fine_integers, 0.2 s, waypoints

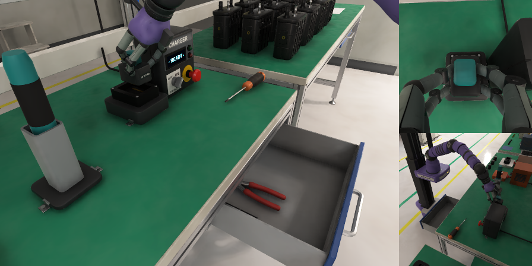R 814 -248 943, 59 0 -81, 0 -100 0, 24, tips 18 -20 146, 18 20 146, -18 29 146, -18 -31 146. Camera 335 176 1166, 47 -67 -58, -83 -56 -3
81394,-24787,94277,-29875,31,-9704,2368,1841,-1999,14611,1842,1969,14616,-1842,2919,14617,-1842,-3056,14622

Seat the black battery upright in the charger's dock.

82421,-24419,93734,-30589,-513,-9870,886,1841,224,13649,1842,-1090,13158,-1842,-233,13451,-1842,163,13452
